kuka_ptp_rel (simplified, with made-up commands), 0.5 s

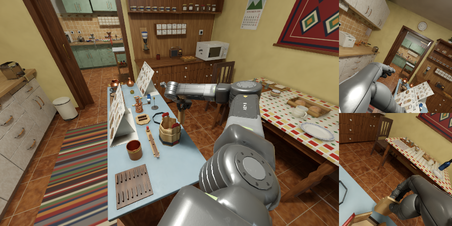R joints 105 86 -115 94 51 -91 120, 359 -651 224, 13 -9 -99, -27 -96 5, 3, tips 15 37 124, 23 55 126, 6 55 125, -10 43 56, -22 42 51. L joints 50 13 -17 118 42 -70 75, 497 12 527, 22 -93 -28, -96 -14 -26, 96, tips 15 12 123, 21 -106 124, 4 -106 125, -13 -107 122, -28 -104 102. Torso joints 383. Base. Head -55 37. Camera 42 -74 690, 46 -65 -60, -81 -58 0

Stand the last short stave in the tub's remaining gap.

R: PTP_REL {A1 -6.80, A2 -4.85, A3 -2.06, A4 -5.18, A5 3.03, A6 3.30, A7 9.92}
R: GRIP(0.5)
L: PTP_REL {A1 -0.01, A2 0.01, A3 0.02, A4 0.06, A5 0.01, A6 -0.03, A7 0.02}
